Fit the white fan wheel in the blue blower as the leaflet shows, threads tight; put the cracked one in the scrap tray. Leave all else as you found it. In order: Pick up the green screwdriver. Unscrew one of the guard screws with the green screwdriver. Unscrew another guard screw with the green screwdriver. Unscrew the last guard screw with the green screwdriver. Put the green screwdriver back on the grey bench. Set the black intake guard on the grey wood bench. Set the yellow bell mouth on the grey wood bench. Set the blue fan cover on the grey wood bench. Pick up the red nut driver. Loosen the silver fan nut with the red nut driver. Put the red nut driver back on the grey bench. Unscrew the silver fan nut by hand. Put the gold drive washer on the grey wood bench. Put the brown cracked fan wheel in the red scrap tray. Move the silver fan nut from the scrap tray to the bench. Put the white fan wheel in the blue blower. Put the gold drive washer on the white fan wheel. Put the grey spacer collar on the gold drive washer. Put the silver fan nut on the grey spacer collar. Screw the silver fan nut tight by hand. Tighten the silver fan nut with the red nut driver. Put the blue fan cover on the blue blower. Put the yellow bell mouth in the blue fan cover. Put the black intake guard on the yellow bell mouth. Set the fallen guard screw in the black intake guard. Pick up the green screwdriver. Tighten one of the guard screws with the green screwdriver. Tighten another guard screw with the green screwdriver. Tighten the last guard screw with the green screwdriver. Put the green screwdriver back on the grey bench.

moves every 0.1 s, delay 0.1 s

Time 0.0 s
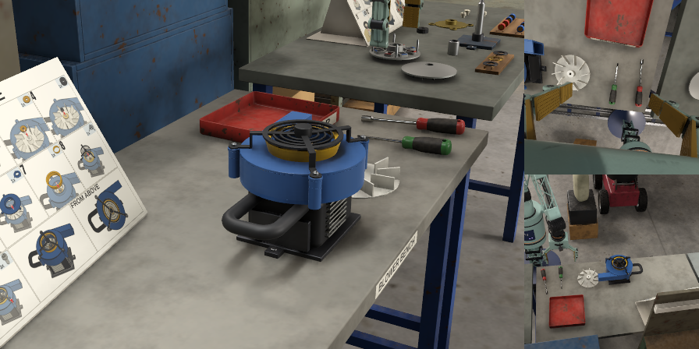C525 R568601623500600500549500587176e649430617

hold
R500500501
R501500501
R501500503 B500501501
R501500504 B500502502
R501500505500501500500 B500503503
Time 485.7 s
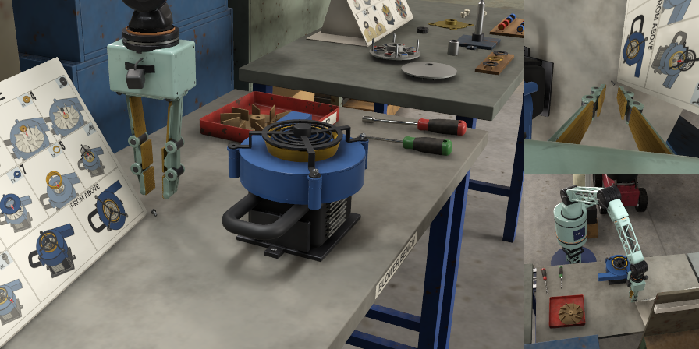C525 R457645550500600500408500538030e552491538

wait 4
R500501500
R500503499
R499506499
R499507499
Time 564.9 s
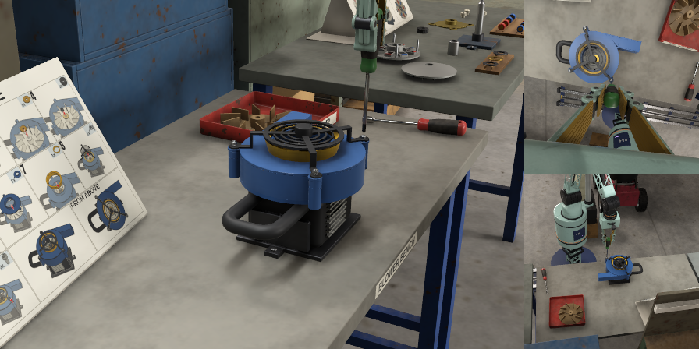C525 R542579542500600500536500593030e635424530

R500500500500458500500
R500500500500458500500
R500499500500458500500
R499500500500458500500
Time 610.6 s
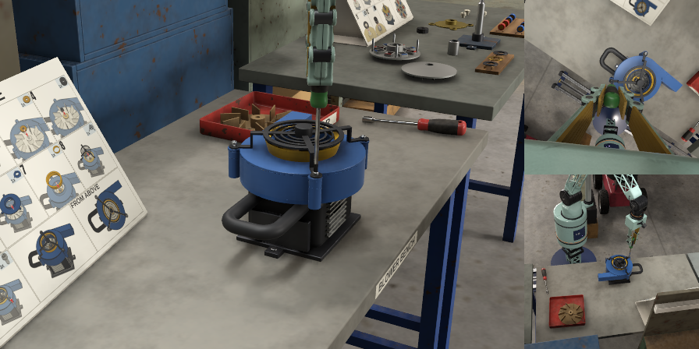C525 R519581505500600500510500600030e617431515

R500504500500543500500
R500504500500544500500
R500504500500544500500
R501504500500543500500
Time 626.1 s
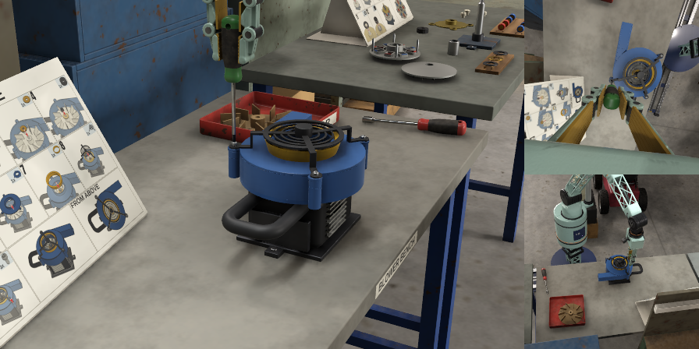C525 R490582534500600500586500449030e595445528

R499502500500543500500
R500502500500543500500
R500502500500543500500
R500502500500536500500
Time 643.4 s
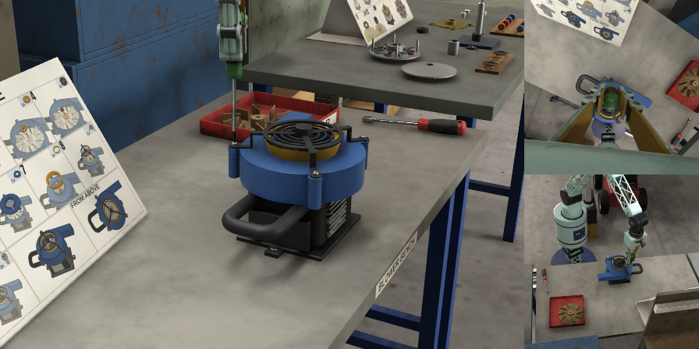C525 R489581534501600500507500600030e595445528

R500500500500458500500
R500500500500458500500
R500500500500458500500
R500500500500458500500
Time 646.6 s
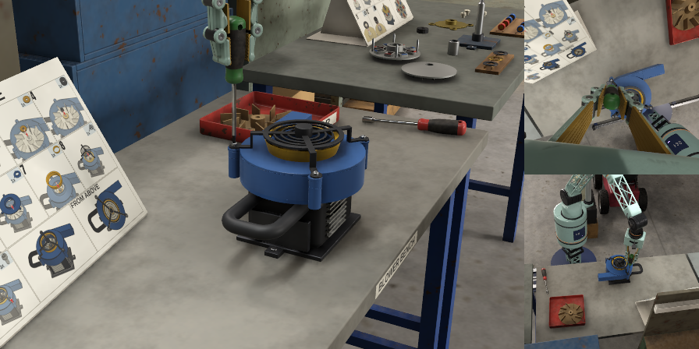C525 R490583534501600499586500552030e594445528

R500504500501544500500
R500504500501544500500
R500504500501543500500
R500504500501543500500
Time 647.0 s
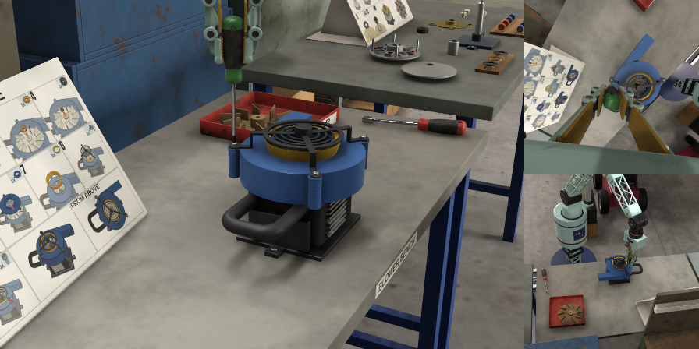C525 R489583534500600499600500493030e594445528

R500504500501543500500
R500504500501544500500
R500504500501543500500
R500504500501543500500
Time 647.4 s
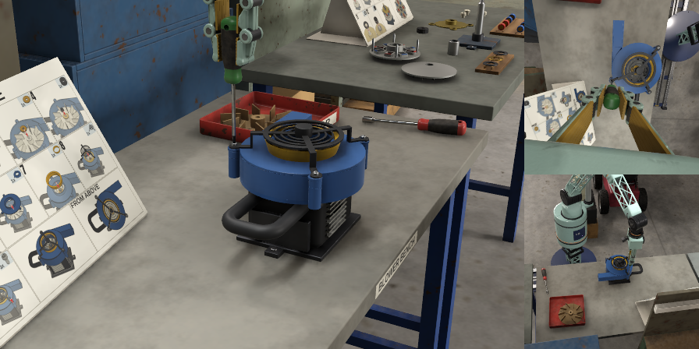C525 R490583534500600500577500436030e595445528

R500504500500544500500
R500504500500544500500
R500504500500538500500
R500504500501523500500
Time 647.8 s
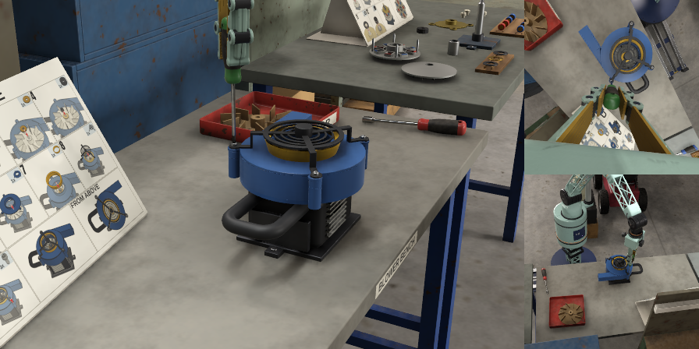C525 R489583534500600500527500404030e595445528

hold
hold
R500504501500501499500
hold
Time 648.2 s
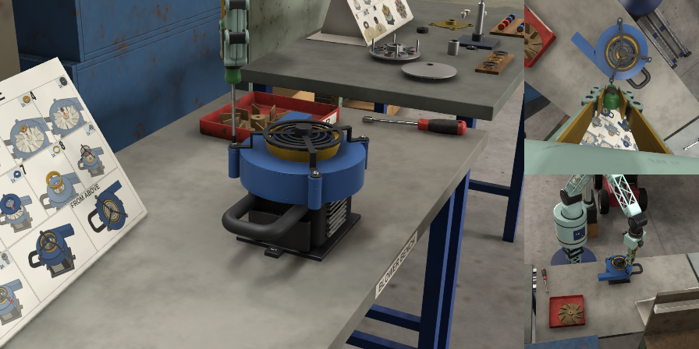C525 R490583534499600500515500401030e595444528

R500504500
R500502500
R500498500
R500495500500495500500
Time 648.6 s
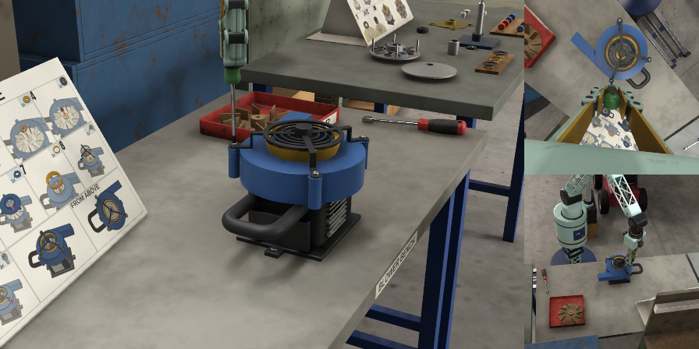C525 R489583534500600500514500401030e595445528

R501494500500480500500
R501497500501465500500
R500500500501459500500
R500500500500458500500
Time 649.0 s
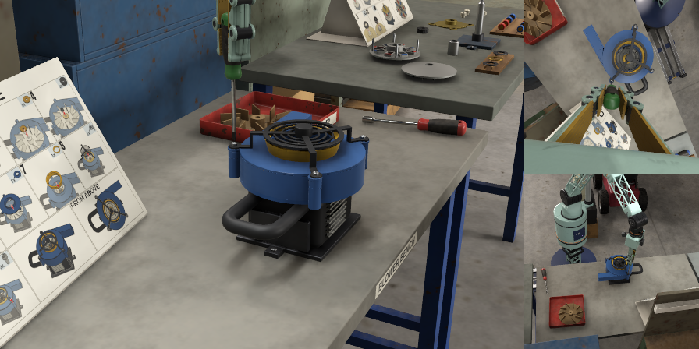C525 R490581534500600500547500412030e595444528

R500499500500458500500
R500500500499458500500
R500500500500459500500
R500500501500458500500
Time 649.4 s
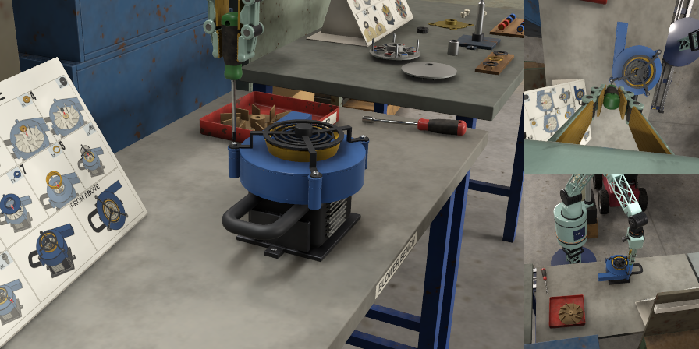C525 R490581534500600500589500455030e595444528

R500500500500458500500
R500500500500458500500
R500500500500458499500
R500499500500458500500
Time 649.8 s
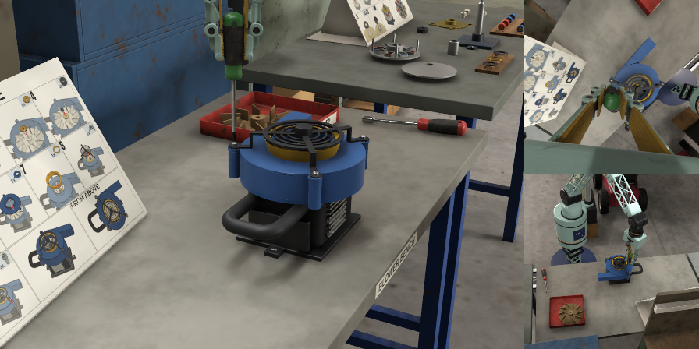C525 R490581534500600500599500515030e595444528

R499500500500458500500
R500500500500458500500
R500500500500458500500
R500499500500458500500
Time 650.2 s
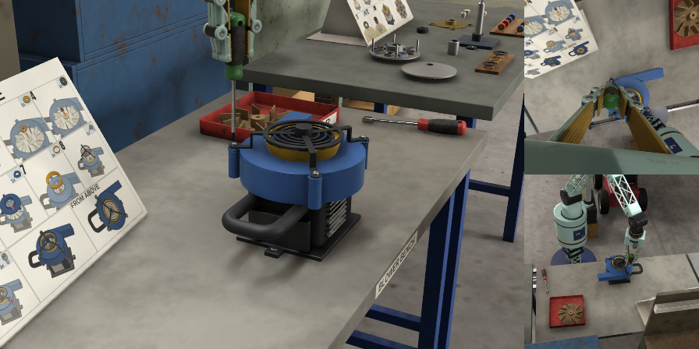C525 R489581534500600500572500569030e595444528

R500499500500458500500
R500500500500458500500
R500500500500458500500
R500500500500458500500
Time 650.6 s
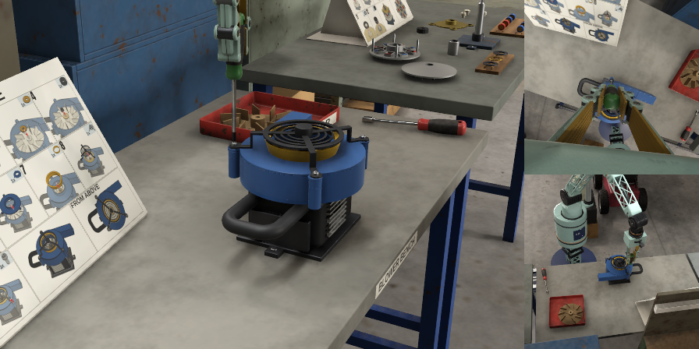C525 R489581534500600500519500598030e595444528

R500500500500458500500
R500500500500459500500
R500500500500459500500
R499500500500458500500
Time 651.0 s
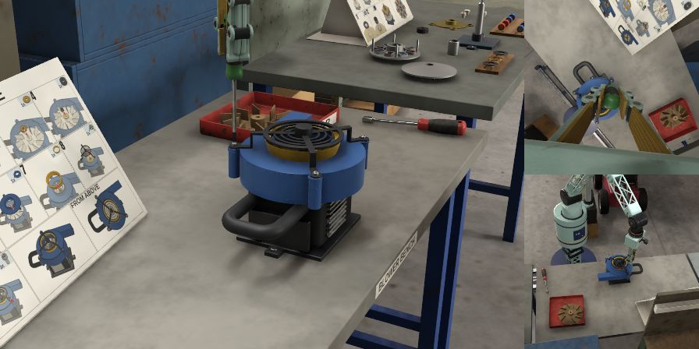C525 R489581534500600500460500591030e595444528

R499500500500458500500
R500500500500458500500
R500500500500458500500
R500499500500458500500
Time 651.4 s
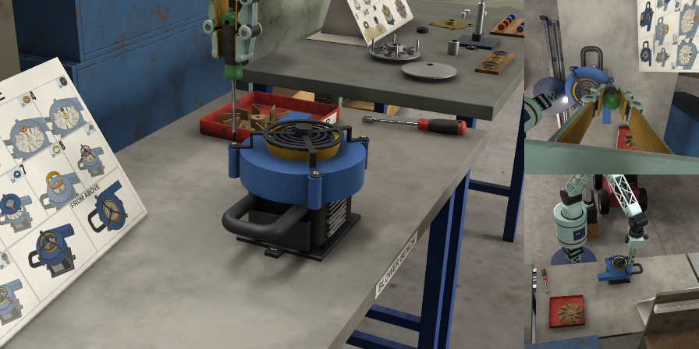C525 R489581534500600500414500551030e595445528

R500500500500458500500
R500504499500458500500
R500508499500458500500
R500508500500471500500
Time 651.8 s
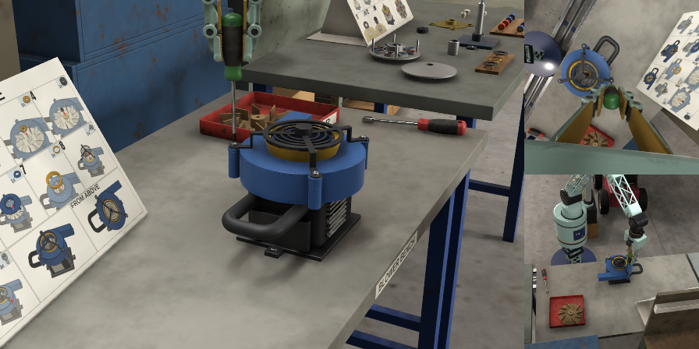C525 R489582534500600500400500492030e595445528

R501505501500502500500
R501505501500530500500
R500505500500541500500
R500505500500543500500
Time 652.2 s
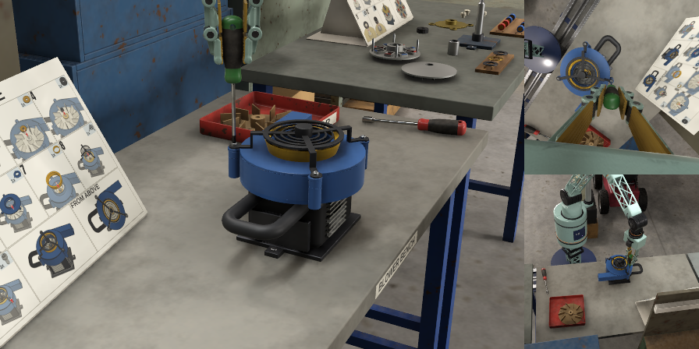C525 R489583534500600500400500502030e594445528

R500505500500543500500
R500505500500543500500
R500505500500544500500
R500505500500544500500
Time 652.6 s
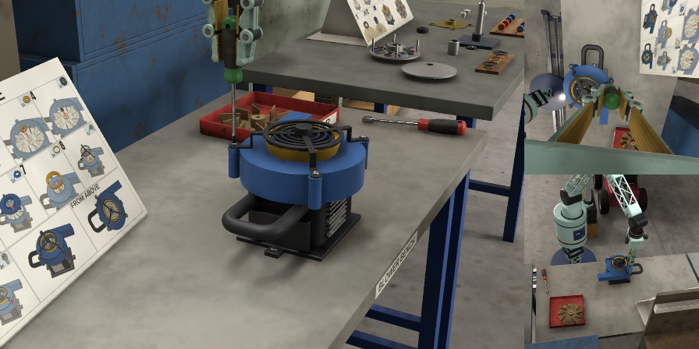C525 R489583534500600500419500559030e594445528

R500505501500543500500
R501505501500543500500
R500505501500543500500
R500505500500544500500
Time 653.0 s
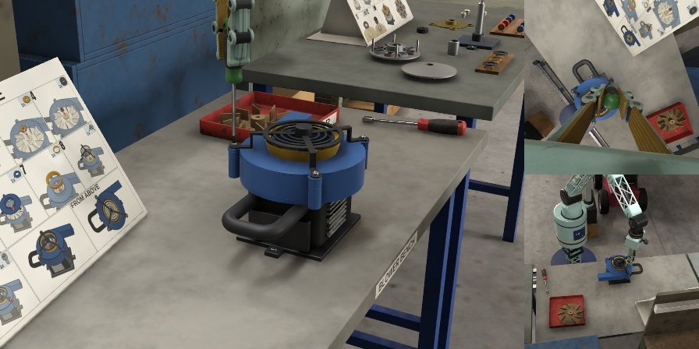C525 R489583534500600500468500595030e594445528

R500505500500544500500
R501505500500544500500
R501505500500543500500
R500505500500543500500
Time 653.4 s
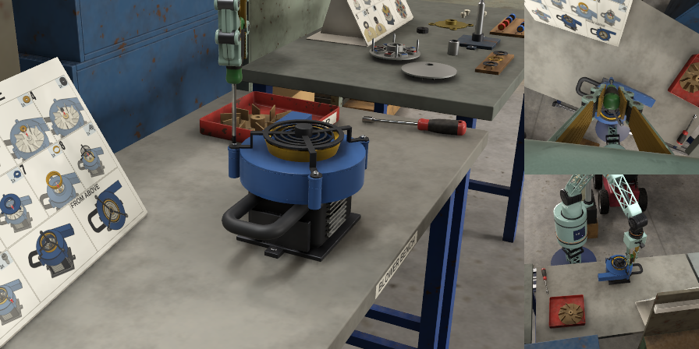C525 R489583534500600500529500596030e594445528

R500505500500543500500
R500505500500543500500
R500505500500544500500
R500505500500544500500
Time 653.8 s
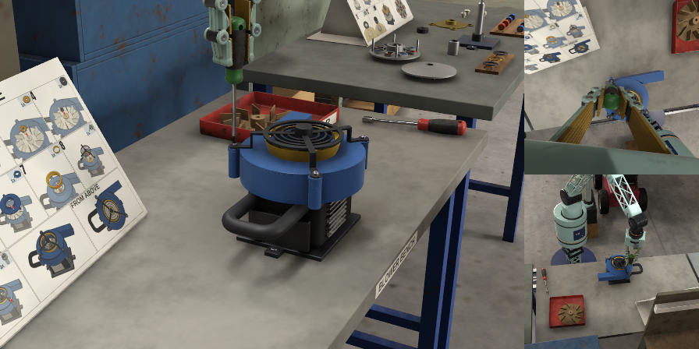C525 R489583534500600500579500562030e594445528

R500505500500543500500
R500505500500543501500
R500505500500544500500
R500505500500544500500
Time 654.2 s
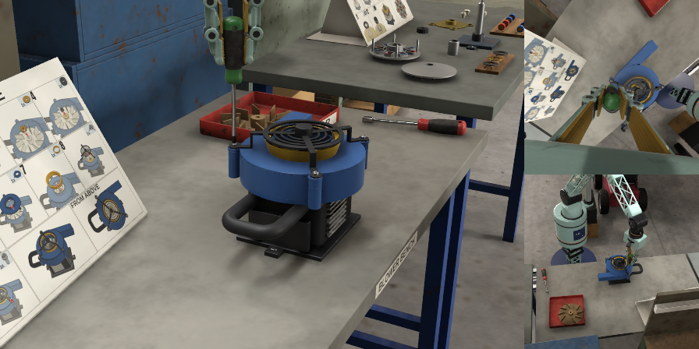C525 R489583534500600500600500505030e594445528

R500505500500543500500
R500505500500543501500
R500505500500543501500
R500505500500543500500
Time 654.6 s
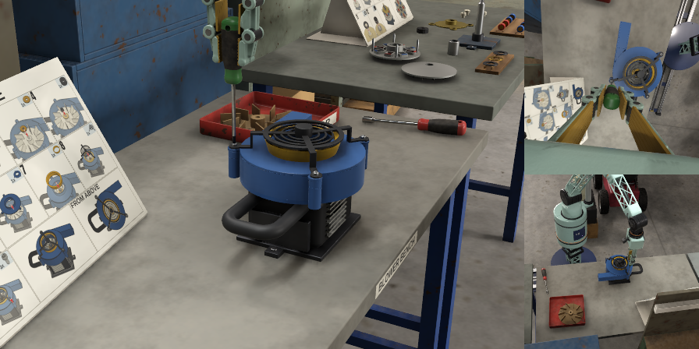C525 R490583534500600500584500446030e594445528

R500505500500544500500
R500505500500544500500
R500505500500543500500
R500505500500535500500
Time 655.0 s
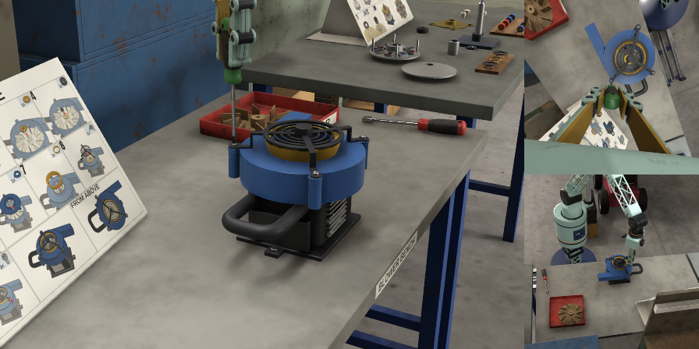C525 R489583534500600500538500407030e594445528

R500505500500519500500
hold
R500505501500502500500
hold
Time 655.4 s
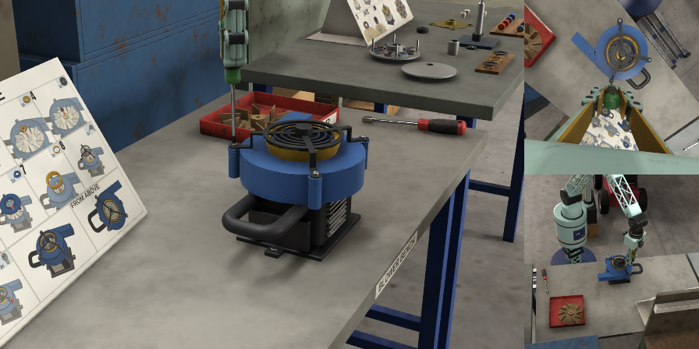C525 R489583534500600500515500401030e594445528

hold
R500500500
R500496500501498500500
R500495500501483500500
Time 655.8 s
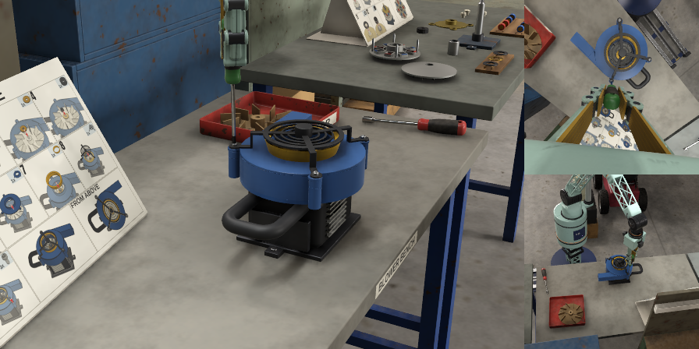C525 R489583534500600500514500401030e595445528

R500496500500468500500
R500499500500459500500
R500500500500458500500
R500500500500458500500
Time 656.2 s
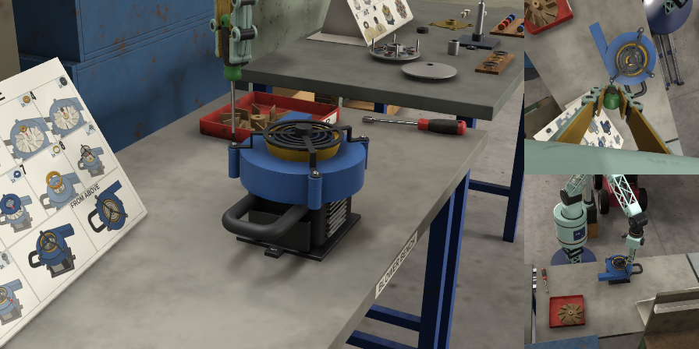C525 R490582534500600500558500418030e595444528

R500500501500459500500
R500500501500458499500
R500500500500458500500
R500500500500458500500
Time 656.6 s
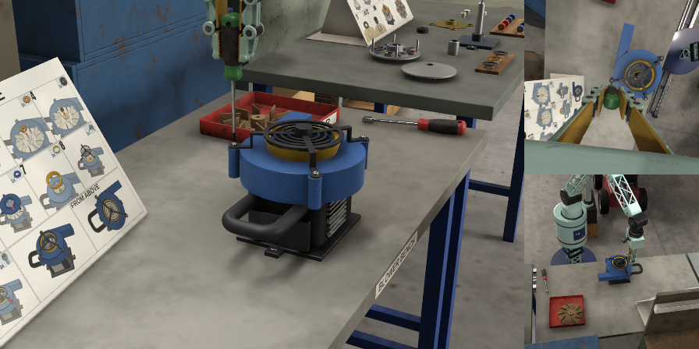C525 R489581534500600500594500466030e595444528

R501500500500458500500
R500500500500458500500
R500500500500458500500
R500499500500458500500
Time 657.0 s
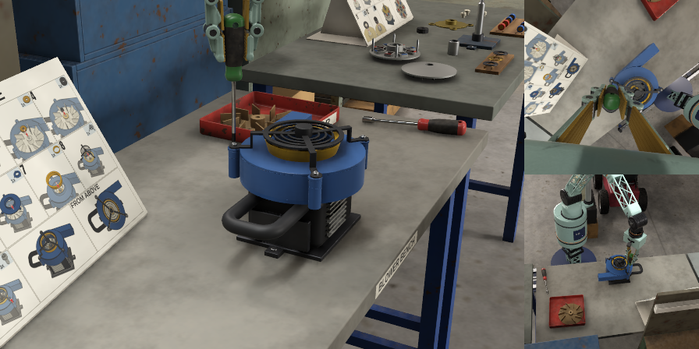C525 R490582534500600500596500526030e595444528

R500499500500458500500
R499500500500458500500
R500500500500458500500
R500500500500458500500
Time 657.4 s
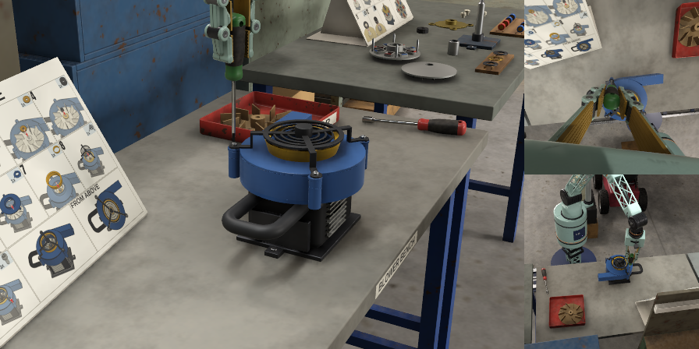C525 R489582534500600500564500577030e595444528

R500500500500458500500
R499500500500458500500
R500500500500458500500
R500500500500458500500
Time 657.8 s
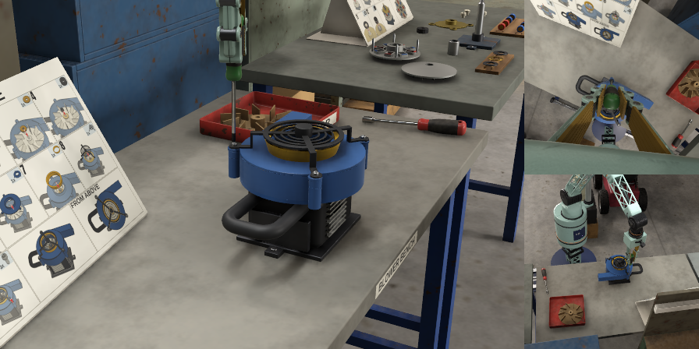C525 R489582534500600500507500600030e595444528

R500500500501458500500
R500500500501458500500
R500500500500458500500
R500500500500458500500
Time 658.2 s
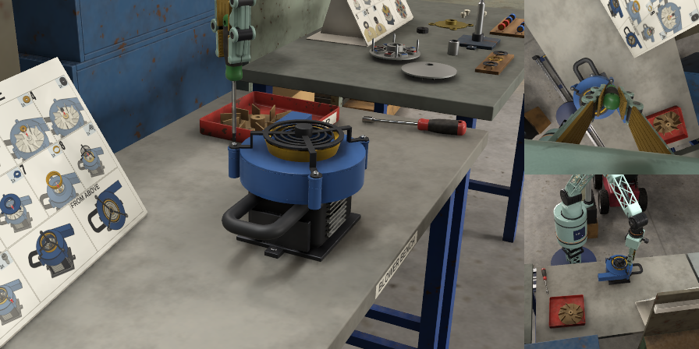C525 R489582534500600500448500586030e595445528

R500500500500458500500
R500499500500458500500
R500499500500458500500
R500500500500458500500
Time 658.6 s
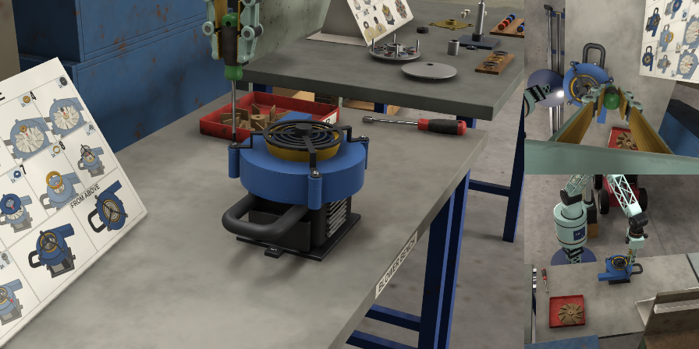C525 R489582534500600500408500540030e595445528

R500504500500458500500
R500507500500458500500
R500508500500466500500
R500506500500496500500
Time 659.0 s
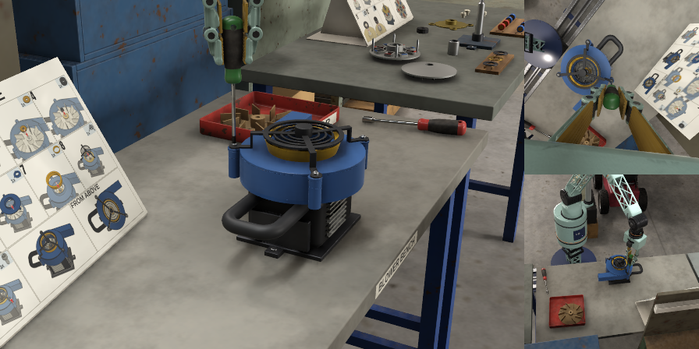C525 R489583534500600500402500481030e594445528

R500506500500526500500
R500506500500541500500
R500506500500543500500
R500506500500543500500
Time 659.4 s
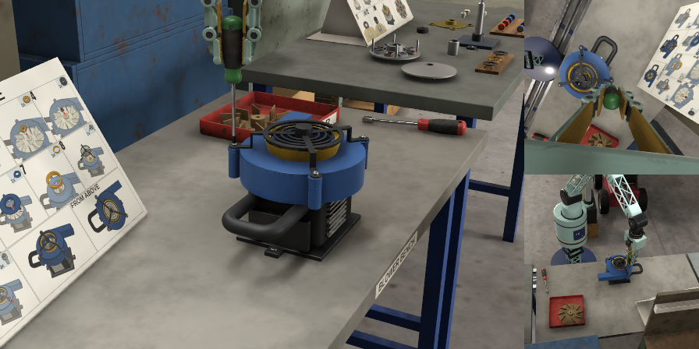C525 R489583534500600500401500515030e594445528

R500506500500543500500
R500506500500544500500
R500506500500544500500
R500506500500544500500
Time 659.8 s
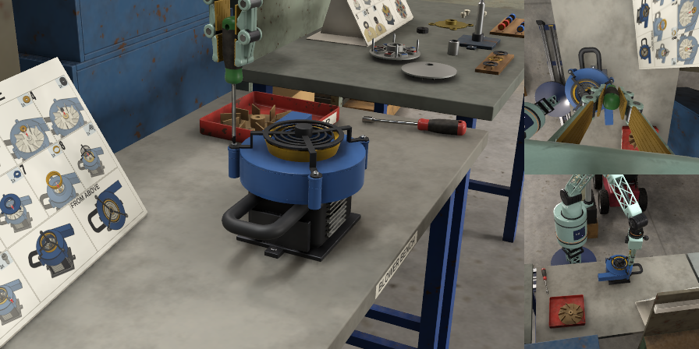C525 R489583534500600500428500569030e594445528

R500506500500544501500
R500506500500544501500
R500506500500545500500
R500506500500545500500
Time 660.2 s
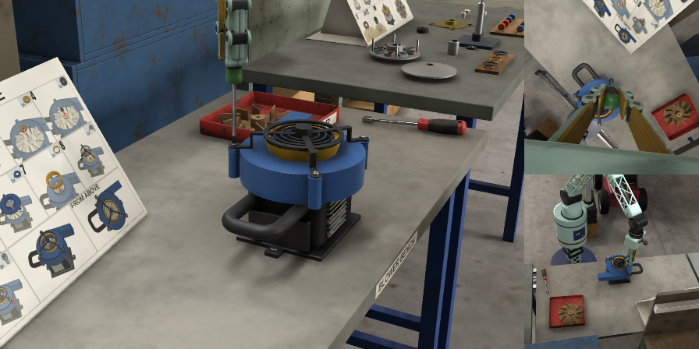C525 R489583534500600500480500598030e594445528

R500506500500545500500
R500506500500545500500
R500506500500541500500
R501506500500526500500
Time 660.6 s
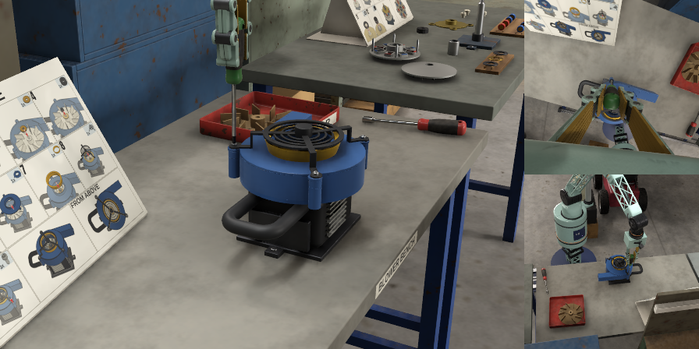C525 R489583534501600500540499592030e594445528

R501506500500512500500
hold
hold
R500500501
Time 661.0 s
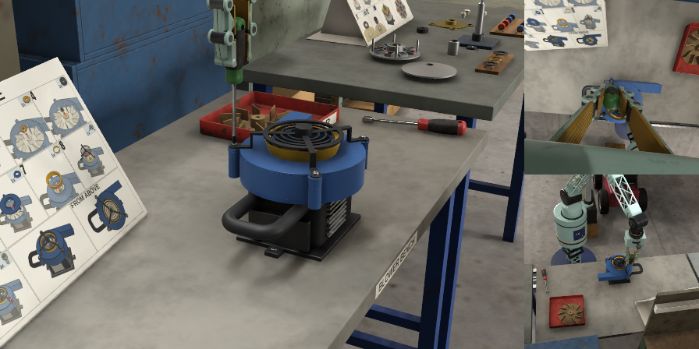C525 R489583534500600501553500585030e594445528

R500496501499500500500
R500495500500485500500
R500495500500469500500
R500497499500460500500
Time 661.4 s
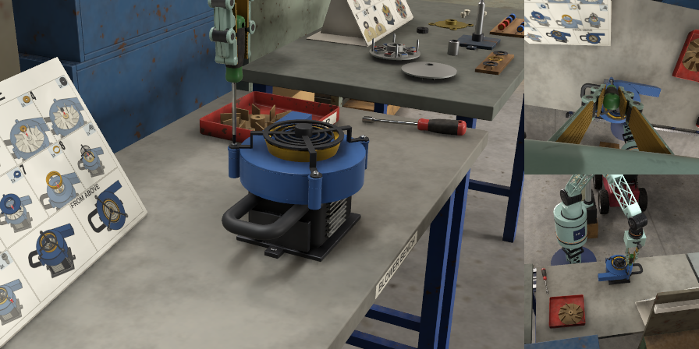C525 R489582534500600500540500592030e595445528

R500500500500459500500
R500500500500458500500
R499500500500458500500
R499500500500458500500
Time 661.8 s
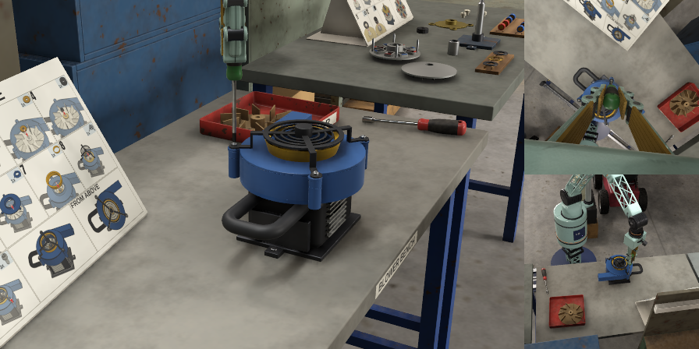C525 R489582534500600500480500598030e595445528

R500500500500458500500
R500500500500458500500
R500500500500459500500
R500500500500458500500
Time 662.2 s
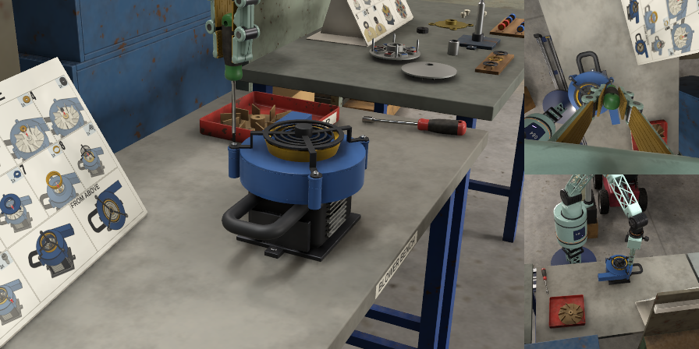C525 R489582534500600500427500569030e595445528

R500499500500458500500
R500499500500458500500
R500502499500458500500
R500506499500458500500
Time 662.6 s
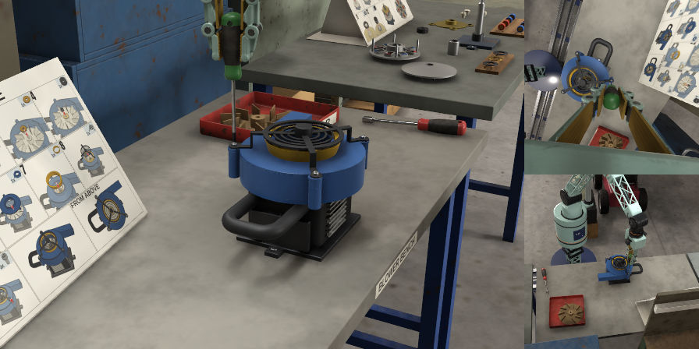C525 R489582534500600500401500515030e595445528

R500509500500460500500
R500506500500482500500
R501506501500509500500
R500506500500525500500
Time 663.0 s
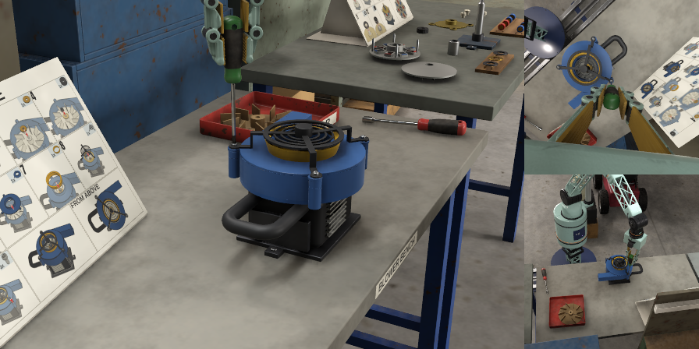C525 R489583534500600500403500476030e594445528

R500506500500529500500
R500506500500521500500
hold
hold
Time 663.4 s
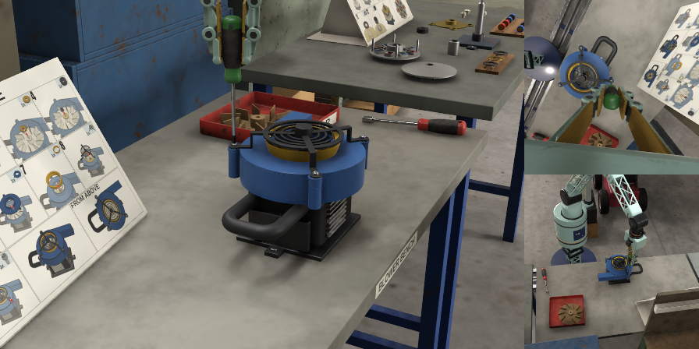C525 R489583534500600500400500508030e594445528

hold
R500506500500517500500
R500506500500531500500
R500506500500525500500
